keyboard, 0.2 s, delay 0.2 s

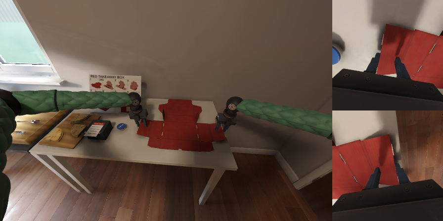R 358 603 556, -11 99 1, 99 11 -9, 42. L -168 603 602, 11 99 -1, 99 -11 -8, 42. Base. Head 5 38. Camera 639, 0 62 78, 100 0 0

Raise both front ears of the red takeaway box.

R> a19 r19 w2 j5 x2 L> d18 r19 s1 l5 x2
